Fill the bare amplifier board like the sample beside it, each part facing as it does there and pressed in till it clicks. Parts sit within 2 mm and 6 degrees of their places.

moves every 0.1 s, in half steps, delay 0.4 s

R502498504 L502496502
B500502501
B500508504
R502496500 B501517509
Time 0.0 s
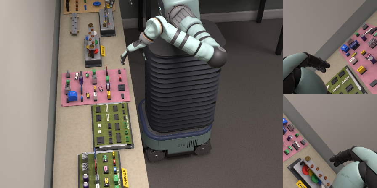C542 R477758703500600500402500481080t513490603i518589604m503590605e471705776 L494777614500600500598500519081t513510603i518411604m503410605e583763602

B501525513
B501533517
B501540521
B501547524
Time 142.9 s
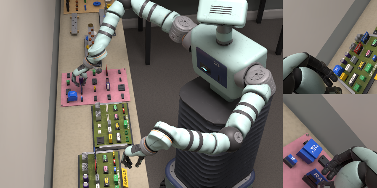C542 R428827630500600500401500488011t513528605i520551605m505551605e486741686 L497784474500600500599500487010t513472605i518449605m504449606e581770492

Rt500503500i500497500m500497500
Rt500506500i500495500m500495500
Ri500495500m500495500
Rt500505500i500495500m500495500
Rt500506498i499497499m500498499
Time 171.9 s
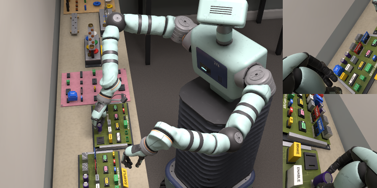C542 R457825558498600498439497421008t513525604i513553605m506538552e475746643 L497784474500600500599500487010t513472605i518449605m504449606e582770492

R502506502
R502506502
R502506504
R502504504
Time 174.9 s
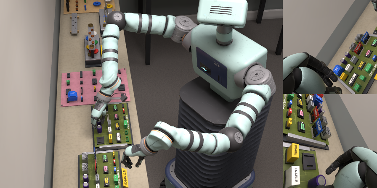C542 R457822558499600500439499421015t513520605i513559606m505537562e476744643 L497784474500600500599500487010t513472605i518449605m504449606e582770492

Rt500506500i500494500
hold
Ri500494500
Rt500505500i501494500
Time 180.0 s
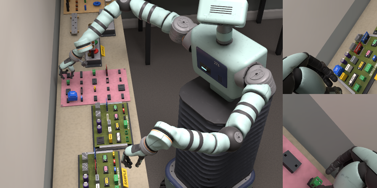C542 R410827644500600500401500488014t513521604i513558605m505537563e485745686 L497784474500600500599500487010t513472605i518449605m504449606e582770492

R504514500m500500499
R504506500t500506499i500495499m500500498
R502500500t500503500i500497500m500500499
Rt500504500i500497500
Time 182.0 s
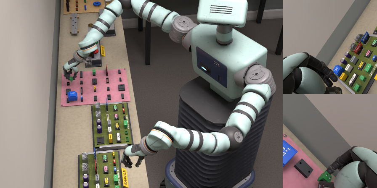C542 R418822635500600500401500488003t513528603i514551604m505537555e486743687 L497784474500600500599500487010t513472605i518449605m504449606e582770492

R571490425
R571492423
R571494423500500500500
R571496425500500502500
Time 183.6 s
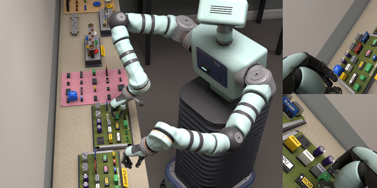C542 R478820567496600500401496487003t514528604i514550604m505538553e479738633 L497784474500600500599500487010t513472605i518449605m504449606e582770492

R508514497
hold
Rt500512496
hold
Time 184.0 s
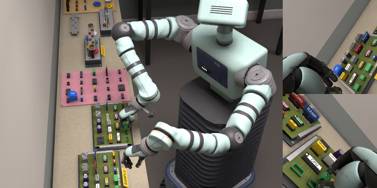C542 R486824558496600500401496487003t514528604i513550604m505538553e483742619 L497784474500600500599500487010t513472605i518449605m504449606e582770492

hold
hold
R498498502
hold
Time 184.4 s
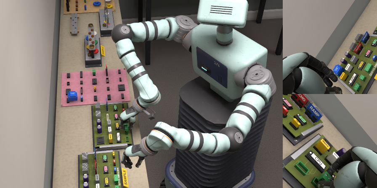C542 R487826557496600500401496487003t514528604i513550604m505538553e483744617 L497784474500600500599500487010t513472605i518449605m504449606e582770492

R500496504
hold
hold
hold
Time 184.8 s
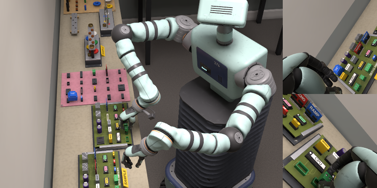C542 R487827557496600500401496487003t513528604i513551604m505538553e483744617 L497784474500600500599500487010t513472605i518449605m504449606e582770492

R500504502498502500500
R500508502
R502508502
R502506504498500500500
R500508504
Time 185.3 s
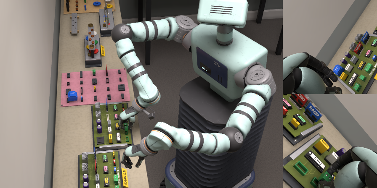C542 R487826558496600500401496487003t513528604i513551604m505538553e483744618 L497784474500600500599500487010t513472605i518449605m504449606e582770492

R500510502
R500506502
hold
hold
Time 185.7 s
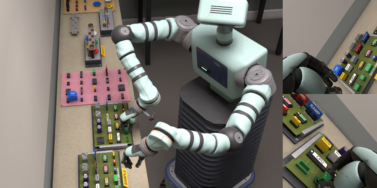C542 R487829558496600498401496488003t513528604i513551604m505538553e483746617 L497784474500600500599500487010t513472605i518449605m504449606e582770492

Rt502521491i503481492
Rt504532482i506470483
Rt504533482
R500500500t504533482i503469482
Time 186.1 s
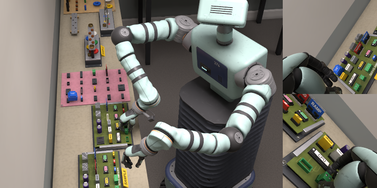C542 R487830558496600498401496488003t513528604i513550604m505538553e483747617 L497784474500600500599500487010t513472605i518449605m504449606e582770492

R500506502
R500514502e503508490
R500520502e505504488
R500524504e505510488
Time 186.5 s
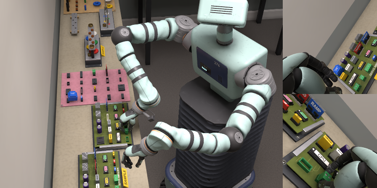C542 R487830558496600498401496488002t513529604i515550604m505538553e483747617 L497784474500600500599500487010t513472605i518449605m504449606e582770492

hold
hold
hold
hold
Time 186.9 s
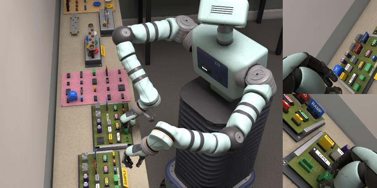C542 R487831558496600497401495488001t512530603i514550604m505538553e483746616 L497784474500600500599500487010t513472605i518449605m504449606e581770492

R498508504
R498498504t504525488i504475487
R498498502t501509497i501491497
Rt499500500i500501500
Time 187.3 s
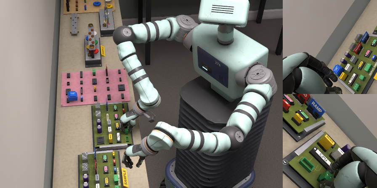C542 R487831558495600497401495488001t512530603i514550604m505538553e484746615 L497784474500600500599500487010t513472605i518449605m504449606e581770492

Rt500500499i500502500
Rt500500499i500502500
Rt500499499i500502500
Rt500498500i500503500
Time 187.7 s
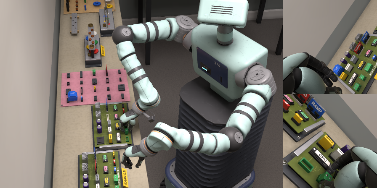C542 R487831558496600498401496488003t512528604i514550604m505538553e484745616 L497784474500600500599500487010t513472605i518449605m504449606e581770492

hold
R500494504t500495500i500503500m500500501
R498472506500502500500t500490501i499509501m500499504
R491450513500508500500t501487501i499512501m500500505
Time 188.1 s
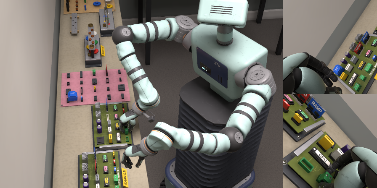C542 R486831558496600498401496488006t512526603i514552605m505538553e484745616 L497784474500600500599500487010t513472605i518449605m504449606e582770492

R466452534498522500500m500500505
R442464554496536498500i500506500m500500505
R428476565496546498500m500499504
R425484567496548500500
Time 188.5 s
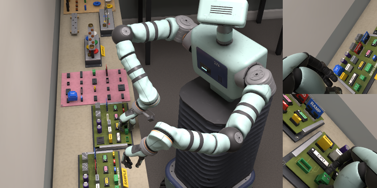C542 R486830558496600498401496488011t512523603i514556605m505538554e483743616 L497784474500600500599500487010t513472605i518449605m504449606e582770492

R425490567496548500500t500499500
R425494567494546500500m500500501
R427496569494546500500
R427496569496548502500
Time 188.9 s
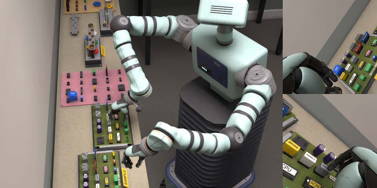C542 R475821568496600496401497513028t513511604i513568605m505537561e481738627 L497784474500600500599500487010t513472605i518449605m504449606e582770492

R425496567496548502500
R425498567496546502500
R427500567496546504500
R428500565496548504500
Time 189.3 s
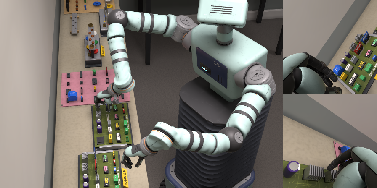C542 R458820583495600493412499547029t513511604i513568605m505536562e478738639 L497784474500600500599500487010t513472605i518449605m504449606e582770492

R430500565496546504500
R432502563498544504500
R442504554498538504500
R451504544498530504500
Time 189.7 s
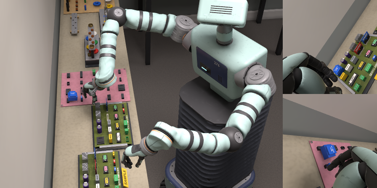C542 R441820598491599493435500576029t513511604i513568605m505537562e476740647 L497784474500600500599500487010t513472605i518449605m504449606e582770492

R464508533498522504500
R477510522500516504500
R491504511500508502500
hold
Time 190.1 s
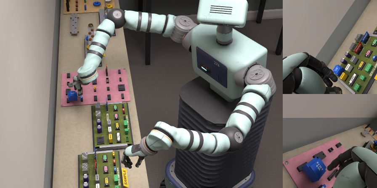C542 R426821611487599494463501593029t513511604i513568605m505537562e475744649 L497784474500600500599500487010t513472605i518449605m504449606e582770492

hold
hold
hold
hold
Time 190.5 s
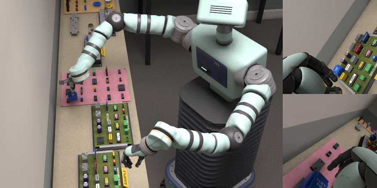C542 R420823616485599495476501597029t513511604i513568605m505537562e475748648 L497784474500600500599500487010t513472605i518449605m504449606e582770492

hold
R504496500
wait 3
R502510500502502498500
R500520500504502496500
R500524500504502498500
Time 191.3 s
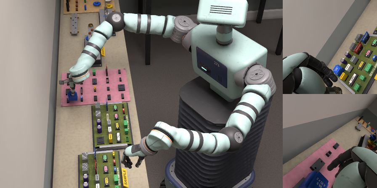C542 R420823616484599495475501597029t513511604i513568605m505537562e475748649 L497784474500600500599500487010t513472605i518449605m504449606e582770492

R502522500t500503500i499497500
R504514502t500504500i500497500
R504506502t501510499i501491499m500500498
Rt500504500i500496500m499500500
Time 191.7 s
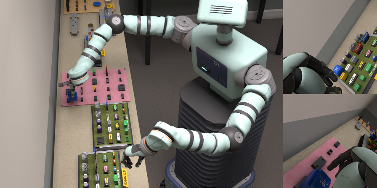C542 R420826616486599497476500597029t513511604i513568605m505537562e475750647 L497784474500600500599500487010t513472605i518449605m504449606e582770492

Rt500500501i500495500m500500501
Rt500503500m500500501
Rt501512498i501489498m500500498
Rt501520495i502483495
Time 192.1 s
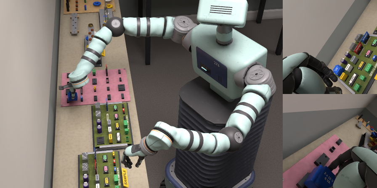C542 R420830616486599498477499597021t513516604i513562605m505537562e474752645 L497784474500600500599500487010t513472605i518449605m504449606e582770492

R502494500t501520495i502482495m500500497
R502482500t501521494i502480494m500500497
R504464500500498500500
R509438491500492500500m500500497
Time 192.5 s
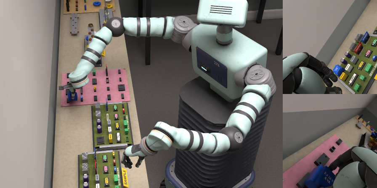C542 R420830616486599498477499597019t513517604i513561605m505536561e474752645 L497784474500600500599500487010t513472605i518449605m504449606e582770492

R518420477500484498500
R531426452502470498500e508460495
R543442427502456496500m500500498e507470483
R550466412502448496500
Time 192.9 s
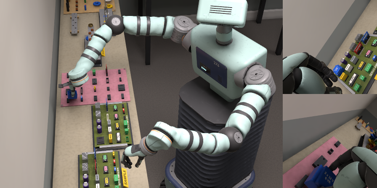C542 R420825616486599498475499597018t512518604i512560605m505536558e475750646 L496784474500600500599500487010t513472605i518449605m504449606e582770492

R554482406504444496500
R556492406504442496500m500501498
R556496406504444496500
R556496406504444496500
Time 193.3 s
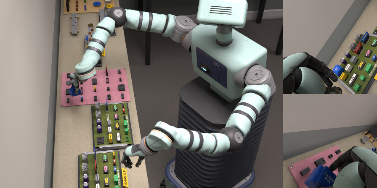C542 R427811603489599495451499587018t512518604i512560605m505537555e476741646 L497784474500600500599500487010t513472605i518449605m504449606e582770492

R556496406504442496500
R556496406504442496500
R556498406504442498500
R554504408504444498500
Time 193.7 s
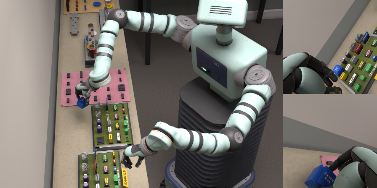C542 R437811584494600495422498562018t512518604i512560605m505537554e478738638 L497784474500600500599500487010t513472605i518449605m504449606e582770492

R550516412502448498500
R539532433502458500500
R529544454500470500500
R516544475500482500500
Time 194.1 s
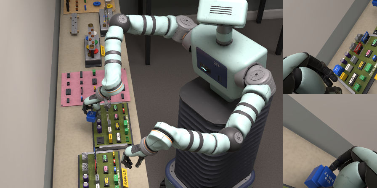C542 R451811560499600498402499517018t512518604i512560605m505538553e480738628 L497784474500600500599500487010t513472605i518449605m504449606e582770492

R505538492
R500520500
R500504504
hold
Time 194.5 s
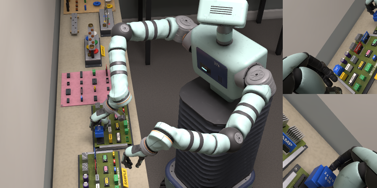C542 R459820546499600500401499489018t512518604i512560605m505538553e482743619 L497784474500600500599500487010t513472605i518449605m504449606e582770492

hold
hold
hold
R500494504
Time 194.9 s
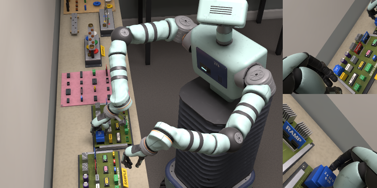C542 R459824546499600500401499487018t512518604i512560605m505538553e483747617 L497784474500600500599500487010t513472605i518449605m504449606e582770492

hold
R500496504
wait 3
R500500500502498500500
R500504500
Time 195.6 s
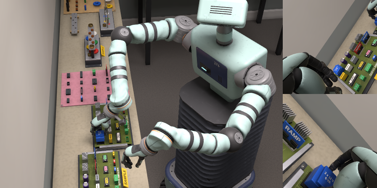C542 R459824546499600500401499488018t512518604i512560605m505538553e482747617 L497784474500600500599500487010t513472605i518449605m504449606e582770492

R502504500502498500500
R502504502
R502504502
R502504502
hold
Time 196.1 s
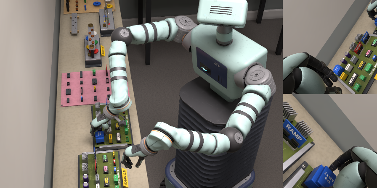C542 R458825546499600501401500487018t512518604i512560605m505538553e483747617 L497784474500600500599500487010t513472605i518449605m504449606e582770492

hold
hold
R500498504t500511498i502490498
Rt500501500i500499500
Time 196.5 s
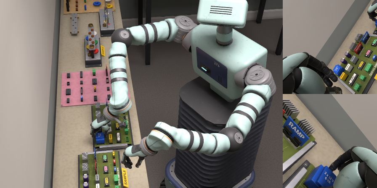C542 R458827546499600502401500486018t512518604i512560605m505538553e483749616 L497784474500600500599500487010t513472605i518449605m504449606e582770492

Rt500499500i500501500
Rt500499500i499502500
Rt500499500i500502500
Rt500498500i500503500
Rt500497500
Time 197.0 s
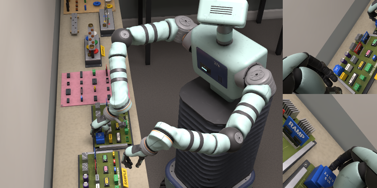C542 R458827546499600502401500486020t512517604i513561605m505538553e483749616 L497784474500600500599500487010t513472605i518449605m504449606e582770492

hold
Rm500499503
Rt501500500m500499506
R502486502t500501500m500499506
R502468502m500500505
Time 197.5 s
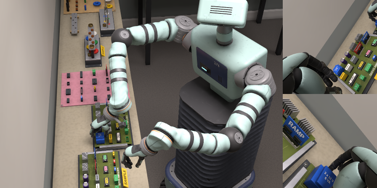C542 R458827546499600502401500486025t512513604i512565605m505538553e483749616 L497784474500600500599500487010t513472605i518449605m504449606e582770492

R502464502498502500500m500500504
R500478504
R500494504498502498500
hold
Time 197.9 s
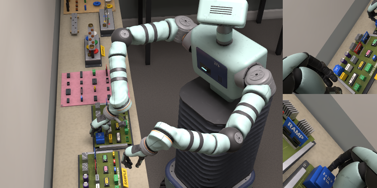C542 R458825546500600502401500486025t513513604i512565605m505536559e483748616 L497784474500600500599500487010t513472605i518449605m504449606e582770492

hold
Rt500503500i500497500
R502496504t500509500i500492500
Rt500512500i501488500
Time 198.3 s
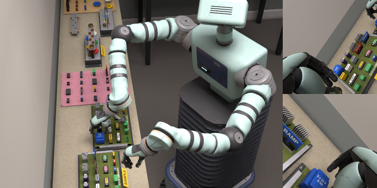C542 R458822546500600500401500488025t513513604i512565605m505536562e483746617 L497784474500600500599500487010t513472605i518449605m504449606e582770492

Rt500501500i500497500
Rt501505499i501494499m500500499
Rt500503500i500496500m500501500
hold
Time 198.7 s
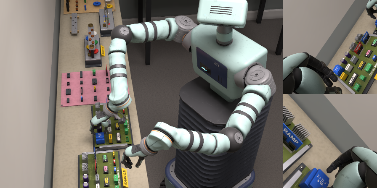C542 R458822546500600500401500488018t513518605i512560605m505536562e482746618 L497784474500600500599500487010t513472605i518449605m504449606e582770492

Rt500503500m500500501
Rt500503499i500497499
Rt500502500i500499500
Rt500502499i501497499
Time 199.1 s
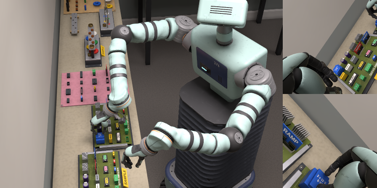C542 R458822546500600500401500488009t513524604i513554605m505537562e482745618 L497784474500600500599500487010t513472605i518449605m504449606e582770492

R500502502t500506498i501494498m500500498
R500508502t500500501i500501500m500501500
R502512502m500500501e498520498
R502516502i499505502m500500501
R500522504t500495501
R500526504t500494501i499505501
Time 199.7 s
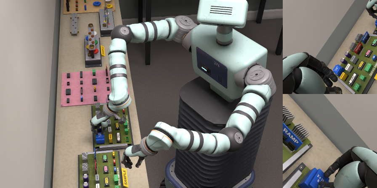C542 R458822546500600500401500488002t513528603i514549604m505536562e482746617 L497784474500600500599500487010t513472605i518449605m504449606e582770492

Rt500493501i499505501
R500526504t500492502i499506502
Rt500492502i499507502
Rt500498501i499503501
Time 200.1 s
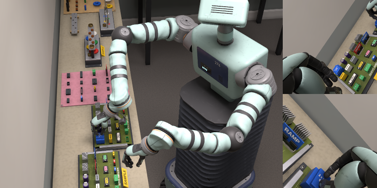C542 R459823546500600500401500488000t513531604i514549604m505537563e482748617 L498783474500600500599500487010t513472605i518449605m504449606e581770492

Rt500503500i500498500m500500498
R500530504t501507498i501494498m500500497
R500534506
R498534504m500500497
R498534504
